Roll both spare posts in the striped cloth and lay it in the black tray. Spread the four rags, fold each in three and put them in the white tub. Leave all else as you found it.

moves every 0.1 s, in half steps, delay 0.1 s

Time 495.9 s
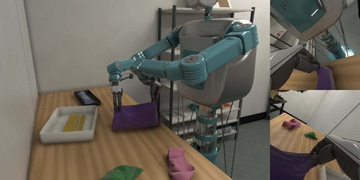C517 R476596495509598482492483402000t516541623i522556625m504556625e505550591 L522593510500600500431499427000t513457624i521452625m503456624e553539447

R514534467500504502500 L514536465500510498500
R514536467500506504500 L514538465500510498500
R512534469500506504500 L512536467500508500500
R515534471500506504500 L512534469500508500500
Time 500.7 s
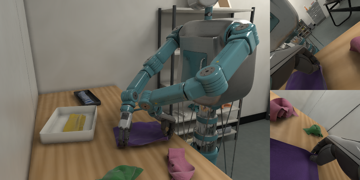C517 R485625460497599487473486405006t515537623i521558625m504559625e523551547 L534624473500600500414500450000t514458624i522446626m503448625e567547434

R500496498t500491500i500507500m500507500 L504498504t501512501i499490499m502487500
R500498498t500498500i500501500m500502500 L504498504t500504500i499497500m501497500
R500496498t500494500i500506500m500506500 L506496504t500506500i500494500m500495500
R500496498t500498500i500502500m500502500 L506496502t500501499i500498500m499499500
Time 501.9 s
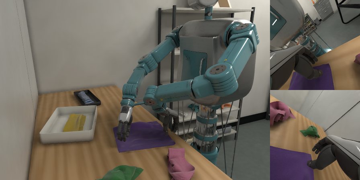C517 R485617462496599487469486406037t515521624i521573625m504573625e516550555 L537616471500600500424500435033t515477624i521429625m504429625e572544427

R501472516500504500500 L503476484500476500500t500504500i500497500m500497500
R501474516500504500500t500498500i500501500m500502500 L501476486500476500500
R501476516500506500500i500501500 L503478488500476500500t500503500i500498500m500498500
R499478516500506498500i500501500 L501478488500476500500i500498500m500498500
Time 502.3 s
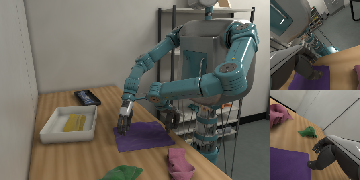C517 R485611466495599487466486407041t515519624i521575625m504575625e511549562 L538611467500600499436500423040t515481624i521426625m504426625e578542422

R499482518500504498500i500501500 L501482488502476500500
R499482518500504500500 L501484488502476500500
R499484520500506500500 L501486490500474500500e523486481
R499486520500508500500 L499486490500472500500
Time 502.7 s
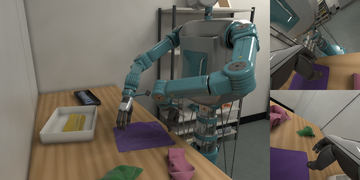C517 R485607469495599487462486408043t514518624i521576625m504576625e509549567 L538607465500600500451500413043t515482624i521424625m504424625e583540418

R499488522500508500500 L497486490500470500500
R499488522500508500500 L497488490500468500500
R499488522500510500500 L497490488500468500500
R497490524502510500500 L495488488500468500500
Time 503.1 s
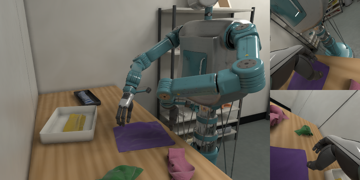C517 R484605474494599487457486411043t514518624i521576625m504576625e508550573 L538605463500600500471500404043t515482624i521424625m504424625e588538414

R497490526500508500500 L495488488500468500500
R495488526500508500500 L495490488500468500500
R497488526500510500500 L493490488500468500500
R497490526500510500500e493496524 L491490488500470500500
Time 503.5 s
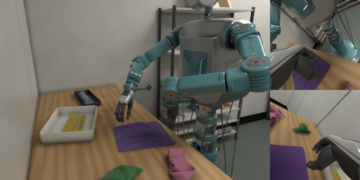C517 R484602479493599488451486414043t514518624i521576625m504576625e507551578 L537602460500600499494499400043t515482624i521424625m504424625e594536411

R497492528500508500500 L491490488500470500500
R495490528500508500500 L491490488500468500500
R495492528500510500500 L491490488500468502500
R497492528502510500500 L489490489500468502500
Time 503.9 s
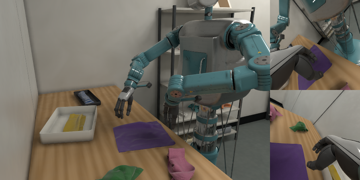C517 R483600485492599488445485417043t515518624i521576625m504576625e506551583 L535600458500600499517499401043t515482624i521424625m504424625e599535409

R498492530502510500500 L489492489500468500500e518486493
R497492528500508500500 L487492489500468500500e514486493
R496494530500508500500 L487492489500468500500e516488493
R497494528500508500500 L489494491500468500500
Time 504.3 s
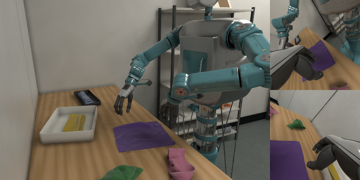C517 R482598491491599489440486421043t515518624i521576625m504576625e506551588 L532598456500600499539499408043t515482624i521424625m504424625e602532408

R497494528500510500500 L489494491500470500500
R497496528500510500500 L489496491500470502500
R497496528500510500500 L488496493500468502500
R497496528500508500500 L488496493500468500500
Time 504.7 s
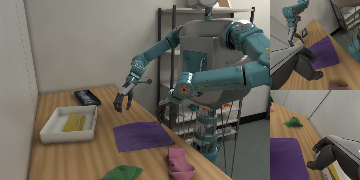C517 R482597497491599489435486426043t515518624i521576625m504576625e506552594 L530597454500600500559500419043t515482624i521424625m504424625e605531407

R499498526500508500500 L488498493500468500500
R499498526500510498500 L490498493500468500500
R499498526500510498500 L490500495502468502500
R501500524502508500500 L490500495502470502500
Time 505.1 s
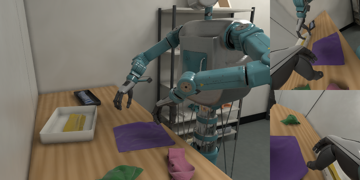C517 R482597503490599490430486430043t515518624i521576625m504576625e507552598 L528597452500600500576500435043t515482624i521424625m504424625e607530407

R501502524502506500500 L488500495500470504500
R501500524500506500500 L488498497500470504500
R501500524500508500500 L488500499500468504500
R501500524500508500500 L490500497500468504500
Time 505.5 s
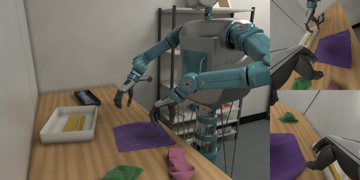C517 R482597507490599491427486433043t515518624i521576625m504576625e508553602 L525597451498600500587502450043t515482624i521424625m504424625e609531407

R503500524500508500500 L490500499500470504500
R503500524500506500500 L488500499500470504500
R503500524500506500500 L488502499500470504500
R503500524500508500500e501494516 L488500499500470504500
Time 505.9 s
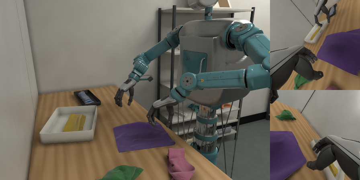C517 R482597513489599491423486438043t515518624i521576625m504576625e509553606 L522597451495600499596505473043t515482624i521424625m504424625e609534408

R503500524500508500500 L488500501500470504500
R505500522500506500500 L486500501500470506500e488516507
R505500522502506500500 L486500501500470506500
R505500524502508500500 L486500501500470504500
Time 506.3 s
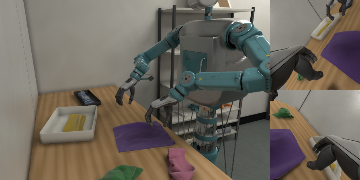C517 R483597517489599491420486441043t515518624i521576625m504576625e509553610 L520597451492600498599508492043t515482624i521424625m504424625e608538409

R505500522500508500500 L486500503500470504500
R505502524500506500500 L486500503500470504500
R505500522500506500500 L486500503500470504500
R505500522500506500500 L486500503500470504500
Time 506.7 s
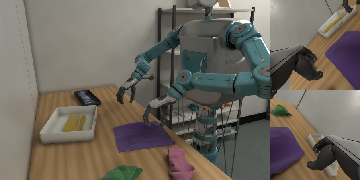C517 R484597523488599492417486446043t515518624i521576625m504576625e511553613 L517597451489599497598511516043t515482624i521424625m504424625e604542411

R505500522500508500500 L486500505500470504500
R507500522500508500500 L486500505500472504500
L490500503500482504500
L496502500500492502500
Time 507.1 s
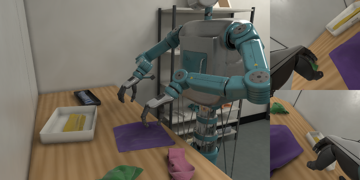C517 R486597527488599493414486450043t515518624i521576625m504576625e512553616 L514597452487599495592514536043t515482624i521424625m504424625e599548415

R500500500
hold
hold
R491512480
R482524459500498500500t501501500
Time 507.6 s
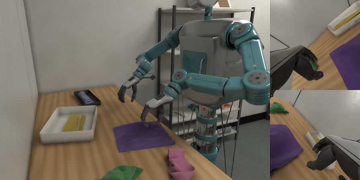C517 R486597527488599493414486450043t515518624i521576625m504576625e512553617 L514597452487599495592514538043t515482624i521424625m504424625e599549416

R479534443i500499500m500499500 L500500500
R479542441500498500500t500502500i500498500m500498500
R479550445500498500500t500504500
R479554449500496500500t500502500i500498500m500498500e503514448
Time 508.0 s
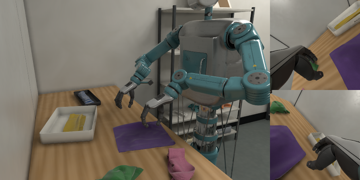C517 R482603517488599493415487449041t515519624i521575625m504575625e512557607 L514597452487599495592514538043t515482624i521424625m504424625e599549416

R484558457t500503500i500498500e506514456
R486560467t500499500e510516461
R491564476t500499500e514522469
R493562482498498502500t500499500e517520473
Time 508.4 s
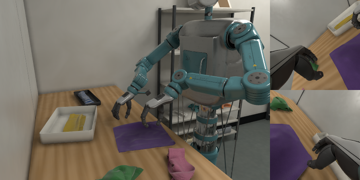C517 R478614509489599493416487448036t515522625i521573625m504573625e513560597 L514597452487599495592514538043t515482624i521424625m504424625e599549416

R497562490
R498552494
R500532498
R500512500
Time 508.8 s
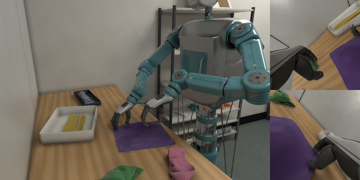C517 R477628505488599493416486447037t515521624i521572625m504573625e516564592 L514597452487599495592514538043t515482624i521424625m504424625e599549416

Rt501502500i500499500m500499500
Rt502506499i500496499m500498499
Rt502512498i500492499m500496499
Rt502516497i499491498m500495499
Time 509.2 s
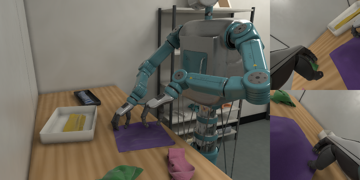C517 R477628505489599492416486447033t514523624i521570625m504572625e516564591 L514597452487599495592514538043t515482624i521424625m504424625e599549416

Rt502511498
Rt500491502i500505501m500501501
Rt499485504
Rt499482504
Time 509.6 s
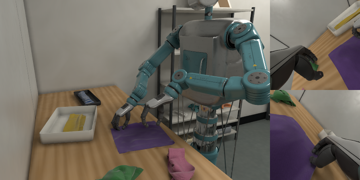C517 R477629505488599492416486447019t516534622i521566624m504569625e517565591 L514597452487599495592514538043t515482624i521424625m504424625e599549416

Rt499483503
Rt500491502i500499500m500498500
hold
Rt500498501m500499500
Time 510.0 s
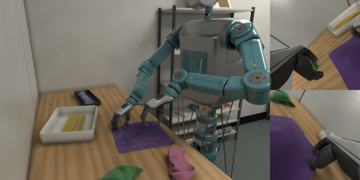C517 R477628505488599492416485447027t515527624i521569625m504569625e517564591 L514597452487599495592514538043t515482624i521424625m504424625e599549416

Rt500503500i500498500m500499500
Rt501509498i500494499m500497499
Rt501512497i500492498m500495499
Rt502513496i500491497m500495498
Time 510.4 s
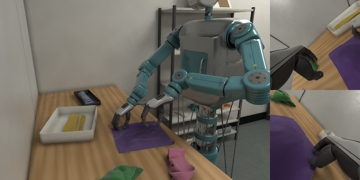C517 R477628505488599492416486447018t515533623i521565625m504567625e517565591 L514597452487599495592514538043t515482624i521424625m504424625e599549416

Rt501510497i500493498m500496499
Rm500497499
Rt500501500i500499500
Rt500502500i500498500m500498500
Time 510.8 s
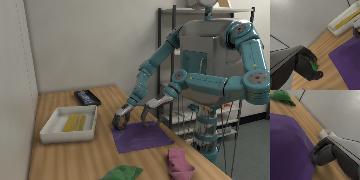C517 R477629505488599492416486447001t517544620i521558622m504562623e517565591 L514597452487599495592514538043t515482624i521424625m504424625e599549416

Rm500498500
Rt500504499i500496500m500497500
Rt500507498i499494499m501496500
Rt501510497i499493498m501495499
Rt501510496i499493497m500495498
Rt501510496i500491497m500494498
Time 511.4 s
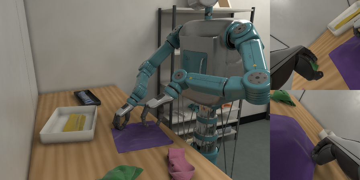C517 R477629505488599492416486447000t516547620i520555623m504559624e517565592 L514597452487599495592514538043t515482624i521424625m504424625e599549416

Rt501511495
Rt502511495i500490496
Rt502512495i499489496m500495499
Rm500495498
R502494498504500500500t502513494i499488495
R504488498506502504500m501494498
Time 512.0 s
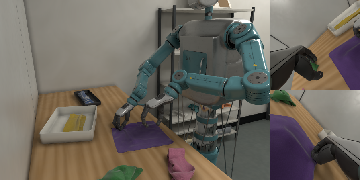C517 R477629505488599492416486447000t516548620i521555624m504556624e517565592 L514597452487599495592514538043t515482624i521424625m504424625e599549416

R504482494508502506500
R504478494508502506500i499487495
R504474494510502505500t502514494
R506474494510502507500
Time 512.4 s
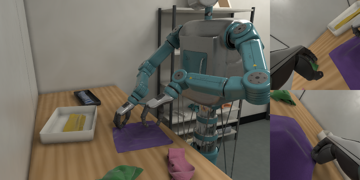C517 R477626505485599498416486447000t516548620i521555624m505555624e516564590 L514597452487599495592514538043t515482624i521424625m504424625e599549416

R508474494512502507500m500494497
R506474494512502507500i500486494
R506476494510502507500t502515493m500493497
R506478494510500505500e491490482
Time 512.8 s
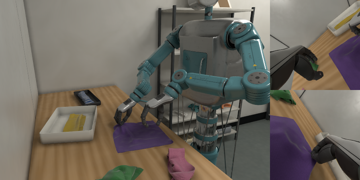C517 R478620504480598506416486448000t515548621i520555624m504555624e515563586 L514597452487599495592514538043t515482624i521424625m504424625e599549416

R506480496508500506500
R504482496508502504500
hold
hold
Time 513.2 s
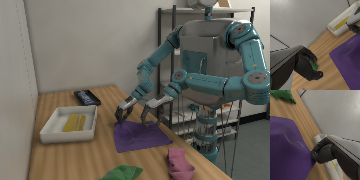C517 R479616503476596512416486447000t515548621i521555624m504555624e514562583 L514597452487599495592514538043t515482624i521424625m504424625e599549416

hold
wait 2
R500498500500500502500
R502494498506500506500
R508488496512502507500
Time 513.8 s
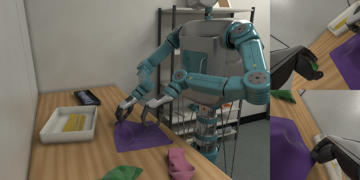C517 R479615503476596513416486447000t515548621i521555624m504555624e514562583 L514597452487599495592514538043t515482624i521424625m504424625e599549416

R512484491519502511500
R512480491521504513500
R512480491521504515500
R514480491523504515500
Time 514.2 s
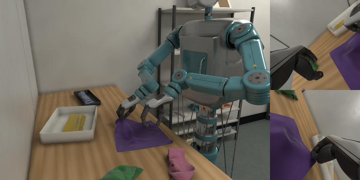C517 R481612502468591527416486447000t515548621i521555624m504555624e515561576 L514597452487599495592514538043t515482624i521424625m504424625e599549416

R514480491523504515500
R512480491523504513500
R510484493519504511500
R510486495517502509500
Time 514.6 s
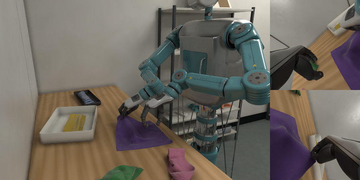C517 R484607501461582541416486448000t515549621i521555624m504555624e517559567 L514597452487599495592514538043t515482624i521424625m504424625e599549416

hold
R502496498504500504500
hold
R500500500500500500500
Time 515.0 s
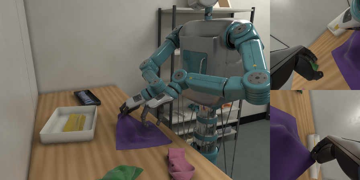C517 R485606500458578546416486447000t515549621i521555624m504555624e518559563 L514597452487599495592514538043t515482624i521424625m504424625e599549416

hold
hold
hold
R490506505498502498500
R478512509496502498500e491496513
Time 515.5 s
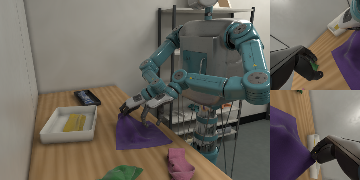C517 R484606500458578546416486447000t515549621i521555624m504555624e518559563 L514597452487599495592514538043t515482624i521424625m504424625e599549416

R471518514494504496500e489496517
R467520516492504496500
R465522516492504494500
R463522516492504494500
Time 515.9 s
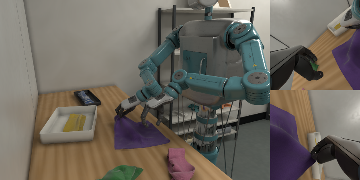C517 R478610503461581544414486450000t515549621i521555624m504555624e516558566 L514597452487599495592514538043t515482624i521424625m504424625e599549416

R465520516492504496500
R467520516492504496500
R469518514494504496500
R475514513496502496500
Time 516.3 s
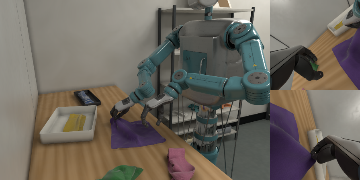C517 R471614506465585540412486454000t515549621i521555624m504555624e515559570 L514597452487599495592514538043t515482624i521424625m504424625e599549416

R484508507496502498500t502508496i499490496m500496498
Rt501495501i499499499m500501500
Rt500486504i500504501m500505501
R502500500t500485504i500505501m500506501
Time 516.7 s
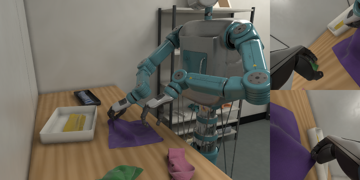C517 R468616508467586539412486455000t515546621i521556624m504555624e515559571 L514597452487599495592514538043t515482624i521424625m504424625e599549416

hold
hold
Rt500499500
Rt500498500i500502500m500501500
